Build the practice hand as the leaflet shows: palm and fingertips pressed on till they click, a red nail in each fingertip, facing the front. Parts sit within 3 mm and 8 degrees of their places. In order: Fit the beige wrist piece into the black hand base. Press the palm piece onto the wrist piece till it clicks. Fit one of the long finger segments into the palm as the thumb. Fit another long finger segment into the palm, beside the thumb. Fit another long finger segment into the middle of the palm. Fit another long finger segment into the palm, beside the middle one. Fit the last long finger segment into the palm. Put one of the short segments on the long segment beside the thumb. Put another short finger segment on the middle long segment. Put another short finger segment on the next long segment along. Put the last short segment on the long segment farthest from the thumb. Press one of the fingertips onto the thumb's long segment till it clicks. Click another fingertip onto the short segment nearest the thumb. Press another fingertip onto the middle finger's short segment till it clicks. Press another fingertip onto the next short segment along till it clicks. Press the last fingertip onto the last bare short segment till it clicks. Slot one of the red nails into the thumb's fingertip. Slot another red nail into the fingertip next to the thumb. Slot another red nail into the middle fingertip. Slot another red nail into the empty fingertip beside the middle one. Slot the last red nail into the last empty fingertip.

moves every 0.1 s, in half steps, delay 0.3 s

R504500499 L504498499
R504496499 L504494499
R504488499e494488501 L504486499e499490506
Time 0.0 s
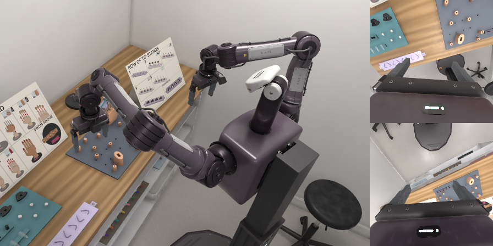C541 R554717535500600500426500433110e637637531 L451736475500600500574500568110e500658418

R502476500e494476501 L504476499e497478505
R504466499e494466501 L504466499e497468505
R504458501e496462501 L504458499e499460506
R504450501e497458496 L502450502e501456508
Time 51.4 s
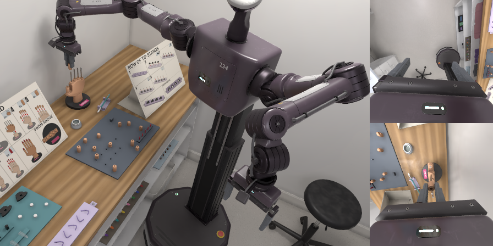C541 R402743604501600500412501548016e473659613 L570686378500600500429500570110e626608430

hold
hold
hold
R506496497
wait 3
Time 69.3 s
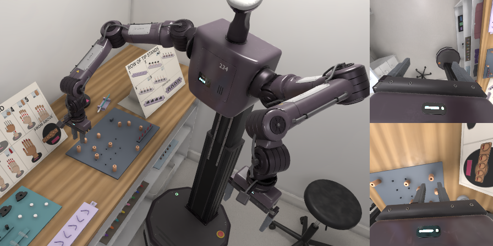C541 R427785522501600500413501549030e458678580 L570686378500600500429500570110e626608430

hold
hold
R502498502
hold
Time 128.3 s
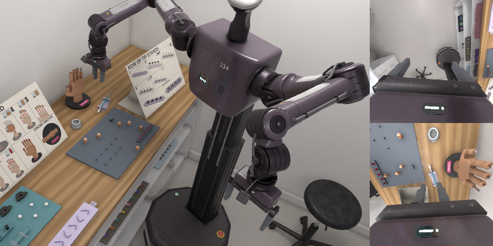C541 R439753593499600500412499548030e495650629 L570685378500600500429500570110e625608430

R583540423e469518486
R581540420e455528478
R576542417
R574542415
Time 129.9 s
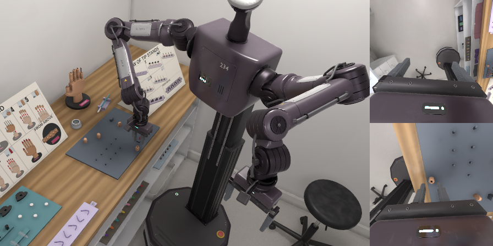C541 R493789532500600500412500548030e460678588 L570686378500600500429500570110e626608430

hold
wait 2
R498500502
R499500504
hold
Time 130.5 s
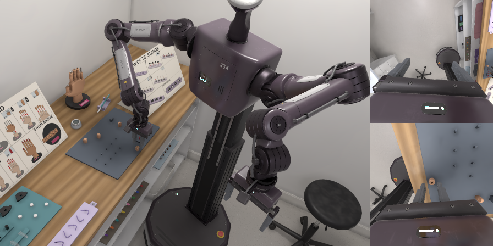C541 R493791533500600500412500548030e460679587 L570686378500600500429500570110e626608430

hold
hold
R500514502
R502530502
R502534502
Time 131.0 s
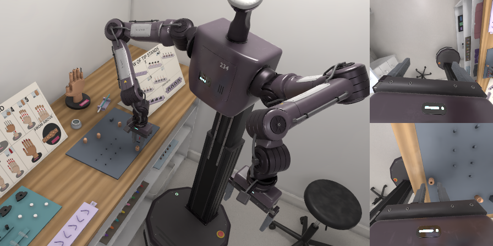C541 R493791533500600500412500548030e460679588 L570686378500600500429500570110e626608430

R500530500e496512480
R500520500
R502512502
R503506504
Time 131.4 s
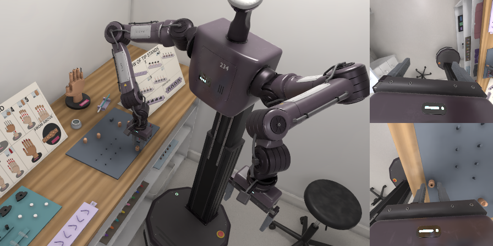C541 R493796533500600500412500548030e461682586 L570686378500600500429500570110e626608430

hold
hold
R500500502500500500470
hold
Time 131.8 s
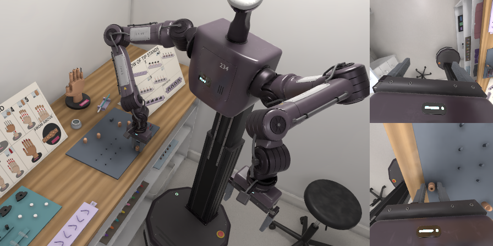C541 R493800533500600500412500548030e460683584 L570686378500600500429500570110e626608430

hold
hold
hold
hold
hold
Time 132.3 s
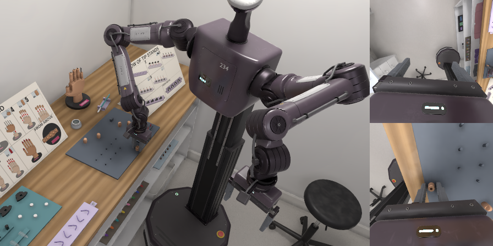C541 R493800533500600500412500548019e460683584 L570686378500600500429500570110e626608430

hold
R500480502
R495460505
R479442516
R458428528
R437426544
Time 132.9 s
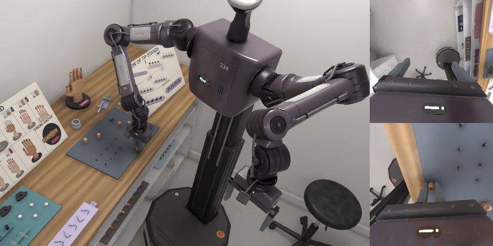C541 R493798533500600500412500548017e460682585 L570686378500600500429500570110e626608430

R421432556
R413440565
R411446570
R410450572
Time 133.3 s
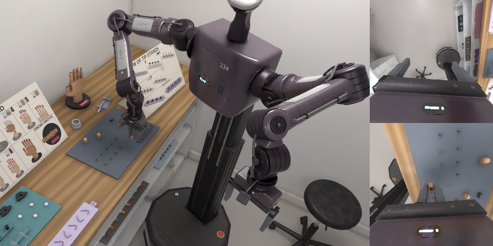C541 R486785537500600500412500548017e463671598 L570686378500600500429500570110e626608430

R410454574
R415456577
R417458579e537488532
R420458584e533496526
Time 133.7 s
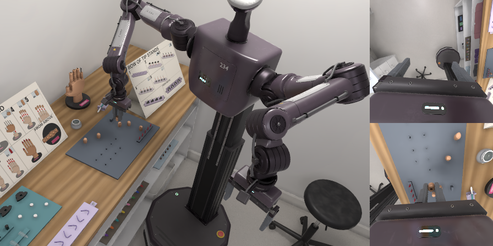C541 R464771553500600500412500548017e475660615 L570686378500600500429500570110e626608430

R423458588
R426460591
R428460593
R430460595
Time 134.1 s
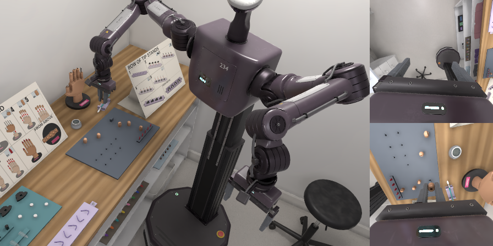C541 R444761571500600500412500548017e484656623 L570686378500600500429500570110e625608430

R435462596
R439464597e491506496
R442468594
R452478582
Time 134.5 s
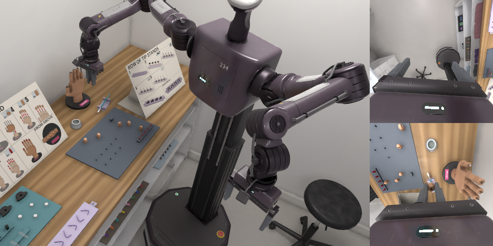C541 R428753592500600499412500548017e487654625 L570686378500600500429500570110e625608430

R466490566
R476502545
R487510529
R496512513
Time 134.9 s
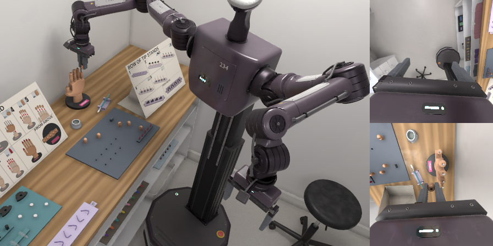C541 R414746612500600499412501548017e484655623 L570685379500600500429500570110e626608430

R503510504
R504506499
hold
hold
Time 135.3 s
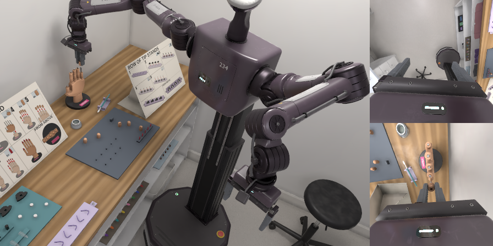C541 R410748619500600500412500548017e481656620 L570686378500600500429500570110e626608430

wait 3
R504496499
hold
R504498499
hold
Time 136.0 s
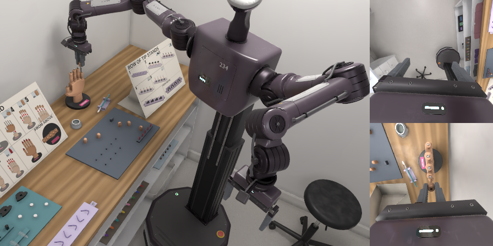C541 R410749619500600500412500548017e481656620 L570686378500600500429500570110e626608430

R504498499
hold
R504502499
R504506499
R504506499
R502506500
R502506500
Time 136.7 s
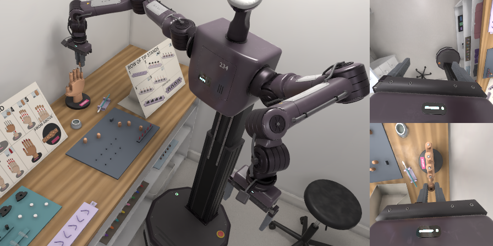C541 R411749619500600500412500548017e481656620 L570686378500600500429500570110e626608430

R504506499
R504508499
R504506499
hold
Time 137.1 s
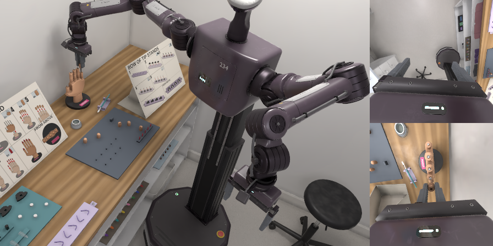C541 R410751619500600500412500548017e480656620 L570686378500600500429500570110e626608430

R504498499
hold
hold
R504508499
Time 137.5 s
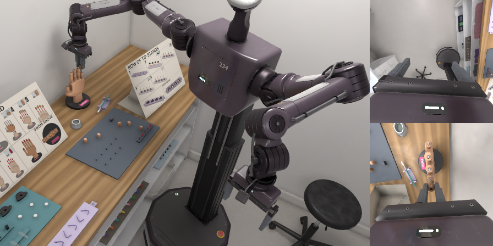C541 R411753619500600500412500548017e480656620 L570686379500600500429500570110e625608430

R504518499
R504520499
R504516499
R504512499
R504508499500500500513
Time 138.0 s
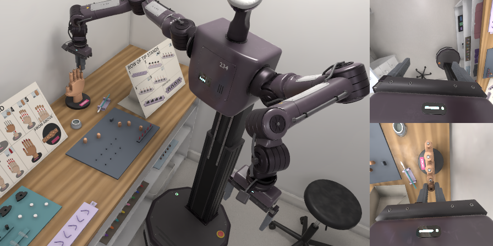C541 R411754619500600500412500548017e479657619 L570686379500600500429500570110e626608430

hold
hold
hold
hold
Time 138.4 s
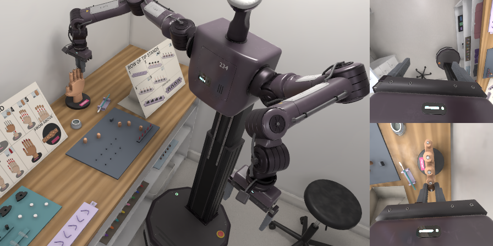C541 R411758619500600500412500548017e479657618 L570686379500600500429500570110e626608430

R502498502
hold
hold
hold
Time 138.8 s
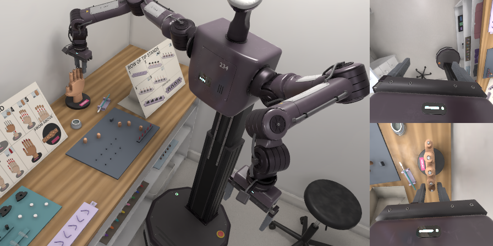C541 R411758619500600500412500548030e478657618 L570686378500600500429500570110e626608430

hold
R502480500
R504462499
R512454498
R523456494
R548468485500504500500
